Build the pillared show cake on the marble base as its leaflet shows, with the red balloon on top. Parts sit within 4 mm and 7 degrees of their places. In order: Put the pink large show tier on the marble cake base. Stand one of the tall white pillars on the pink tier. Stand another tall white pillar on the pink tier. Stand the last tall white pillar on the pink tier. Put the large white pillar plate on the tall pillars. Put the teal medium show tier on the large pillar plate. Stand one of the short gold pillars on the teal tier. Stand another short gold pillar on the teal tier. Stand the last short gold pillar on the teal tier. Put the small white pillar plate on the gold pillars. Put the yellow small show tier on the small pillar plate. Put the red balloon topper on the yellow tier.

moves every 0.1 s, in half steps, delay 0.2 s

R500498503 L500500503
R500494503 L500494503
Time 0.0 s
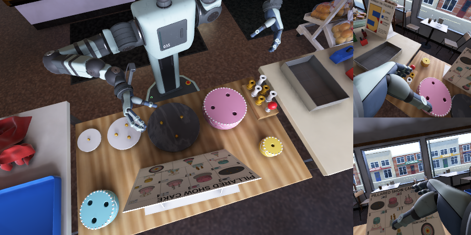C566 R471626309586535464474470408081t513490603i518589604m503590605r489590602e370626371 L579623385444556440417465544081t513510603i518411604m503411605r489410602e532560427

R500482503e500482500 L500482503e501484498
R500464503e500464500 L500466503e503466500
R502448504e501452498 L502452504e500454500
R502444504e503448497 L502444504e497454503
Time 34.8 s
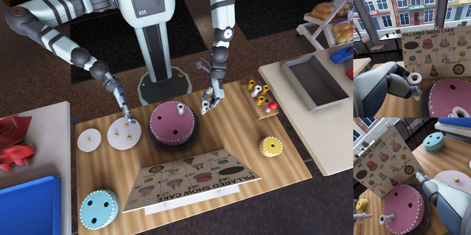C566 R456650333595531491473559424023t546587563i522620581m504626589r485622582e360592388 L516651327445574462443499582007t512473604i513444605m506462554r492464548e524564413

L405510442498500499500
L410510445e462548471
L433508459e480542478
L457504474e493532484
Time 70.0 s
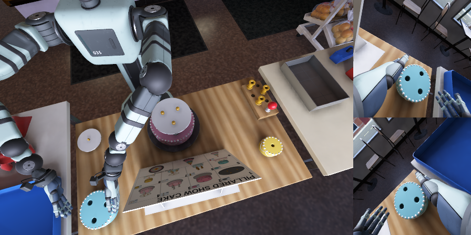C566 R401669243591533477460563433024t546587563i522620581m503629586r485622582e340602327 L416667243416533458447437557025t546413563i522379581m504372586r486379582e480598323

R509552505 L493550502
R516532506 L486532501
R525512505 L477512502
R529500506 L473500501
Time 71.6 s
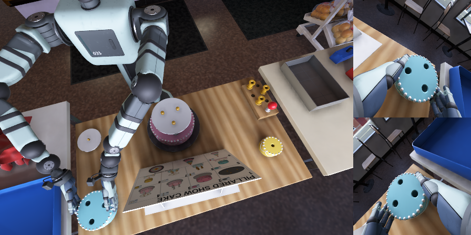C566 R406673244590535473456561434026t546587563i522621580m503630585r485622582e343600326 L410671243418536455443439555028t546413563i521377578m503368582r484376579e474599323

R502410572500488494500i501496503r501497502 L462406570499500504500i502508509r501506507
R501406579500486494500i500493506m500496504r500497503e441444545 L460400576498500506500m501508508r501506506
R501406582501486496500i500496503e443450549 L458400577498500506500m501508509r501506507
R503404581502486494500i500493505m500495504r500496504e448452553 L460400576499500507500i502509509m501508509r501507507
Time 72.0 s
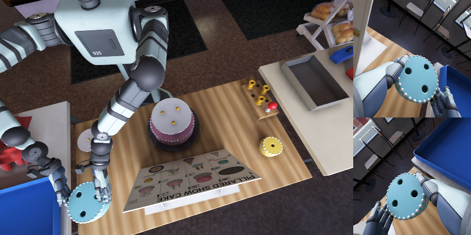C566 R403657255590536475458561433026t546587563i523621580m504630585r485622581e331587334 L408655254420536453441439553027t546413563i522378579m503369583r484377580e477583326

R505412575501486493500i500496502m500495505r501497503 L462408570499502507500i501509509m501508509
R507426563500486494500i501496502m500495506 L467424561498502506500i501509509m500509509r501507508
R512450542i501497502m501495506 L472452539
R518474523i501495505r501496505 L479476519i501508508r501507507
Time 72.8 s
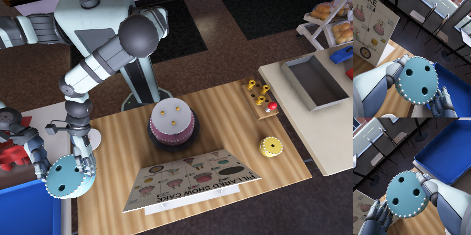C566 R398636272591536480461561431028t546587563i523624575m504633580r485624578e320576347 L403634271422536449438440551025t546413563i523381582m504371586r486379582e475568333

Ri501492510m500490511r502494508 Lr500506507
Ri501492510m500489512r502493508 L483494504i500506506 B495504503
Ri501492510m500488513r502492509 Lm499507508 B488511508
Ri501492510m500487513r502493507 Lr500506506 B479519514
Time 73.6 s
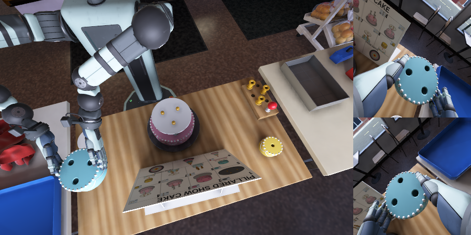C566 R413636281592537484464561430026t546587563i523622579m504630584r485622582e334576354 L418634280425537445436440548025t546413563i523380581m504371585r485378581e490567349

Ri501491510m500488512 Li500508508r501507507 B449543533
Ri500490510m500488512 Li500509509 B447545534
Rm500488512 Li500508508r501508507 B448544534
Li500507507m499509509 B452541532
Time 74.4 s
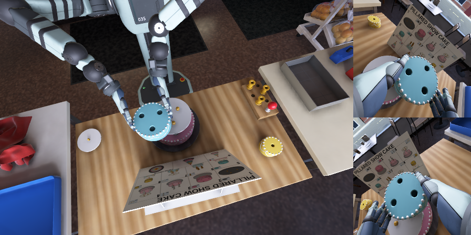C566 R469636325593537501476561424025t546587563i523621581m504629586r485620583e377576382 L474633325436537432428440535026t546413563i522379581m503371585r485378581e531568405

Rr501496504 Lm500510510r502508509 B486513510
Ri500492508m500488510r501497504 Li500508508r502509509 B494505504
Rm500490509
Rr502497503 Lr502509509
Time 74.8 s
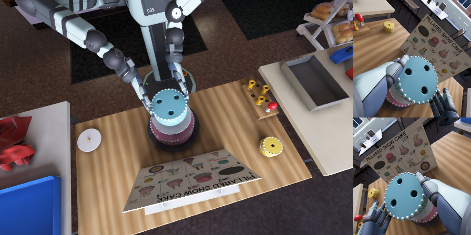C566 R480636336593537504479560423024t546587563i523620582m504628587r485620584e384576388 L485633337439537430427440532026t546413563i522379580m503370584r485377581e538568415

Ri500492508 Li501508508m500510510
hold
Ri500492508r501497503 Li500508508m500510510
Lr502509509
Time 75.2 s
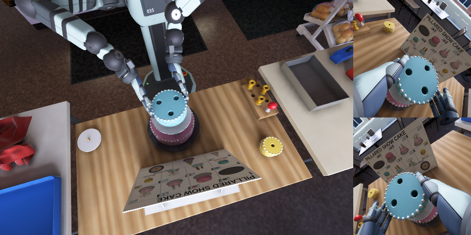C566 R478636335593537504479561423025t546587563i523621581m504629586r485621583e384576388 L484634335439537430427440532025t546413563i522380581m504371585r485378581e537568415

Ri500491508r501497503 Li500508509
Lm499510510
Ri500490509r501497503 Li500508508
R502498504500500500500 L502498504500500500500i500507507m499510510
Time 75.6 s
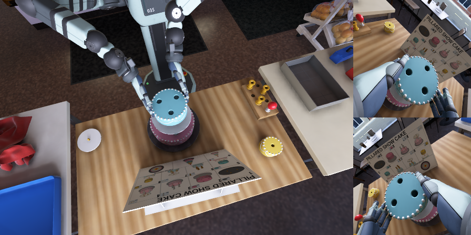C566 R479636335593537504479561423025t546587563i523621580m504629585r485621582e384576388 L484634336439537430427440532025t546413563i523380582m504371585r485378582e537567415

Ri500489510r501498503 Li500507507
R507506501502492501500i500490509r501499501 L498508499500498506500i500507506m499508508
R510520498503484503500m501492506r500502498 L494520492501494511500i500503502m500508506r501505505
R511526499504486501500i500493506m501493506r499502497 L494526492499494510500i500502501m500507506
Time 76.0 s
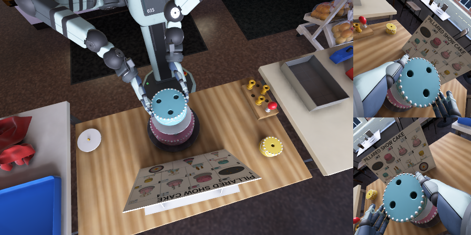C566 R478636335592538502477560424021t546587563i522617585m503625590r486619585e385575388 L485634336441539429425441530021t546413563i522384586m503375591r486383586e536567415

R510526503i500494505m501495504 L491524498m500506505r501502502
R509522511i500495504m500497503 L490522502i500502502m500505504r501501501
R510520513i500496504m500498503r500501499 L490520502i500501501m500504504
R509512511i500496504m500498502 L492512504i501501501m500503503r501501501
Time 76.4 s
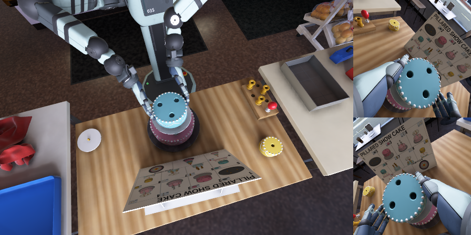C566 R478643333591540508479561424020t546587563i522616585m504624590r485621582e386578386 L486640335443538427426438525021t546413563i522384586m503376591r485382586e535571412

R509504508i500496504 L493502502i501500500m500503502r501501501
Ri500496504m501498502 Li501500500m500501501r502502502
L494496500i500499500m500502501
Ri500497503m501499501 Li500499500m500501501r501502502
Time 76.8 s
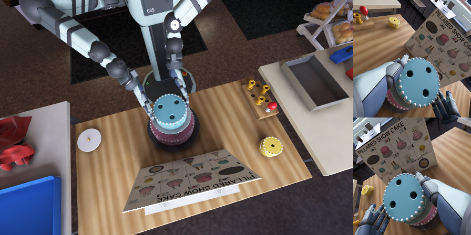C566 R478645334591540508480561424022t546587563i522618584m503626589r485622581e386579385 L485643335443538427426438526022t546413563i522383584m503374589r485381585e535572411

R496500499499500502500i500497503 L507498504500498497500i500499499m500501501r501501501
R482504490498506506500i501498503 L522502508502494494500m500501501r501501501
R469502484498508506500m500501499 L537502515502496494500i500499498m500499500r501500500
R462496483i500503497m499503497 L540496523m500498498r499498498
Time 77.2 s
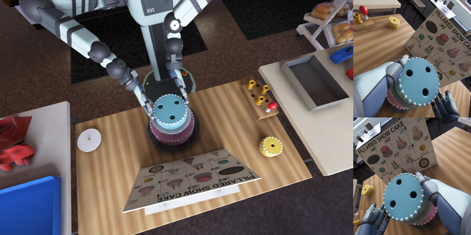C566 R477645333591541507479561423021t546587563i522616585m504626589r485622582e386579385 L486643335444539426425439525023t546413563i523381584m503374588r486381585e535572411

R469472487m499503497 L534472521m500498498r499498497
R477448494i499503496 L524448518500500500500r499498498
R475422505498496496500m500501499 L538432524501500496500m500501500
R467408517496492492500 L563434537501500490500
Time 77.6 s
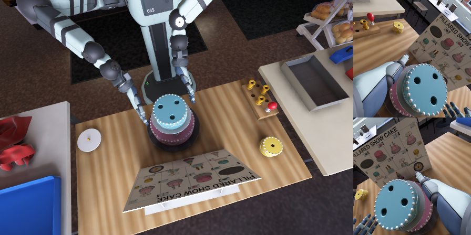C566 R471644330590543504475560424023t546587563i523618584m504628587r485622582e383578387 L492642338446540426423440523023t546413563i522382585m503373588r486379583e539570414

R465418526493490489500i500501499 L586454546499502486500
R471442528493490486500 L597480550500502482500m500496495r500500499
R483470520496492492500 L587496542501502480500m500495494
R494488508498496496500 L570500532500502484500r500500499e543500533
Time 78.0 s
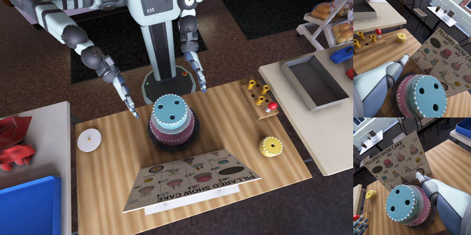C566 R463626333592537508483558420025t546587563i522621581m503629586r485622582e371576397 L507629346449544426419446524021t546413563i522382585m503376592r485378582e552560427

L543500520501500490500e529504519
hold
Lr500500501
hold
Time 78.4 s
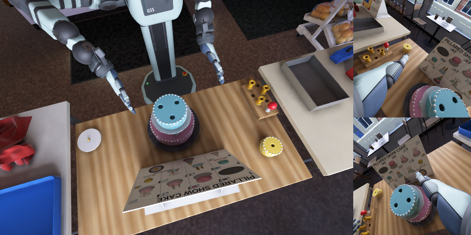C566 R462623334593535510487558419025t546587563i522621581m503629586r485622582e370576398 L520629351453550427414455524023t546413563i522382585m503374589r485378581e558560432

Lm500501500
Lm500497496
Lt502500500i500498498m500501500
Lt513512507i497504504m500512508r500503503
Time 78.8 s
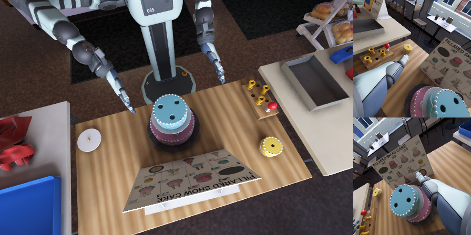C566 R462623334593534510487558419025t546587563i522621581m503629586r485622582e370576398 L519629351453550427414455524022t546413563i522382584m503375591r485378582e558560432

Lt519535522i494515512m499552515r501528517
Lt505559535i492525518m501580491r504570510
Lt471574535i493524514m502568461r506580476
Lt450564521i497515508r505554459
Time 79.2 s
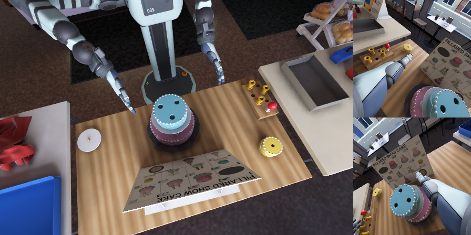C566 R462623334593534510487558419025t546587563i522621581m503629586r485622582e370576398 L519629351453550427414455524019t563433576i518391593m503412606r486397596e558560432

Lt462539506i498507503m501507478
Lt481520497i499501500m501501493
Lt491509498r500501495
L509504508t494498500i499502501r500499496
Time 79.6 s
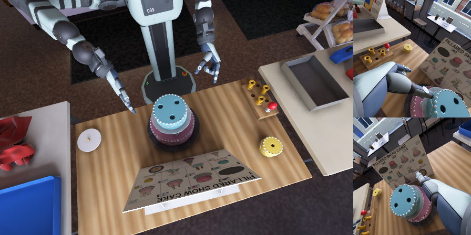C566 R462623334593534510487558419025t546587563i522621581m503629586r485622582e370576398 L519629351453550427414455524052t522502606i513411604m505463565r492467562e558560432

L531518519500502494500t496492501i500504501
L558534530500502487500t498489501i500506501r500499498
L579546540500502484500t499488500i500509500
L588552545500502482500t500489500i500510500
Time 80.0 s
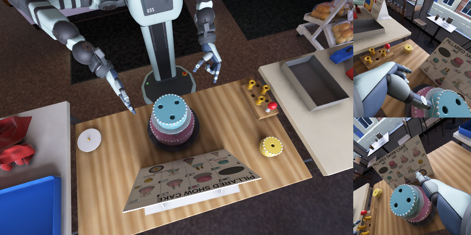C566 R462623334593534510487558419025t546587563i522621581m503629586r485622582e370576398 L523632353454551427413457525051t513503605i513416605m505464563r492466556e562562434

L591556547500502482500t500490500i500510500
L589556546500502482500t500490500i500510500
L591558547501502480500t500496500i500510500
L591556547501502480500t500498500i500504500
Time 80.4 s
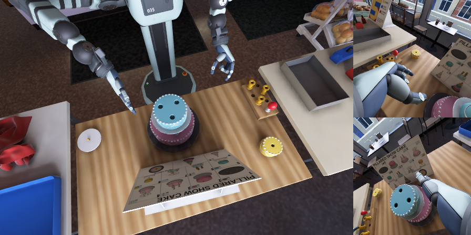C566 R462623334593534510487558419025t546587563i522621581m503629586r485622582e370576398 L540641361459556427409467526033t513491605i513427606m505464563r492466555e571567440

L589554549500502482500t500498500i500504500e567574582
L589556549500502482500t500497500e562584597
L589556546500502482500t500497499i500506499m500500499e550588602
L589556546500502479500t500499500i500501500
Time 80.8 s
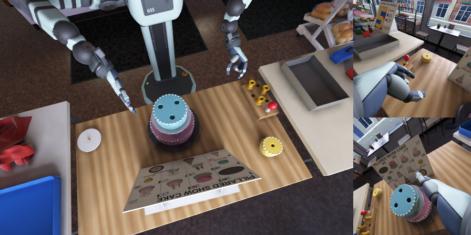C566 R462623334593534510487558419025t546587563i522621581m503629586r485622582e370576398 L561655371468561428405482527023t512486605i513436606m505464563r492466555e588584459

L588554545500502479500
L585554545500504482500
L579548540499504483500m500500501
L562536531499502486500
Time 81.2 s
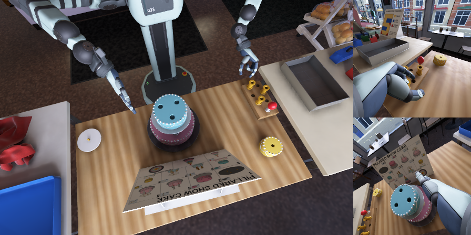C566 R462623334593534510487558419025t546587563i522621581m503629586r485622582e370576398 L581667380476566428404495528021t513484605i513438606m505464562r492466555e594601480

L537522521501502490500
L515508510
L503500503500500497500
L499498502
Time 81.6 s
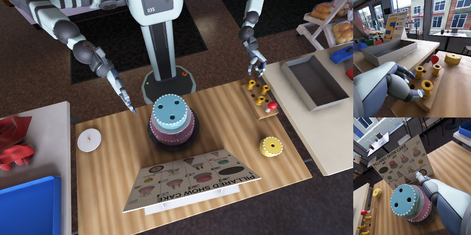C566 R462623334593535510487558419025t546587563i522621581m503629586r485622582e370576398 L592674386480567429404503529021t512484605i513438606m505464563r492466555e593608487

hold
hold
hold
hold
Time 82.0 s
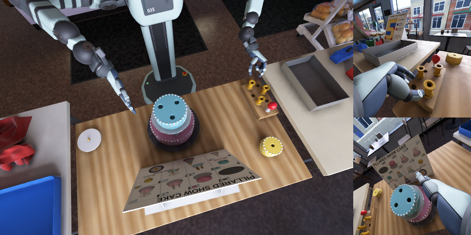C566 R462623334593535510487558419025t546587563i522621581m503629586r485622582e370576398 L593674386481567429404504529021t512484605i513438606m505464563r492466555e593607487

L496496502
hold
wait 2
L496512483502502504500
L490526465502504507500
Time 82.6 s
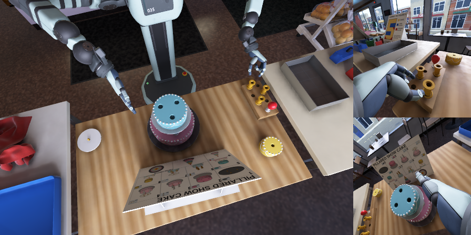C566 R462623334593535510487558419025t546587563i522621581m503629586r485622582e370576398 L592674386481567429404504529021t512484605i513438606m505464563r492466555e593607487

L487538460500504506500
L487538468t500498500i500503500
L490526481t500494500i500506500
L494512492i500506500
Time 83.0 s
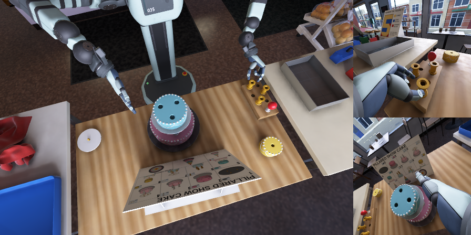C566 R462623334593535510487558419025t546587563i522621581m503629586r485622582e370576398 L590679380477567430405500531021t512484605i513438606m505464563r492466555e594600472

L498504499t500495500i500506500
Lt500495500i500506500
Lt500495500i500506500
Lt500500499i500505500
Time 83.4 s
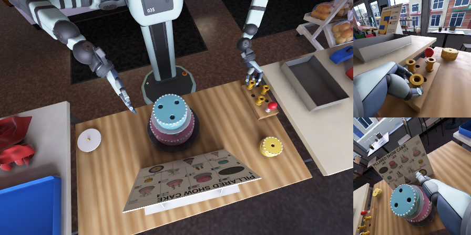C566 R462623334593534510487558419025t546587563i522621581m503629586r485622582e370576398 L589683377477567429405500531011t513478605i513445606m505464563r492466555e593601464

Lt500495498i501506498m500500499
Lt501490497i502510496m500500498r500500498
Lt501485496i502512495m500500497
Lm500500497r500500497
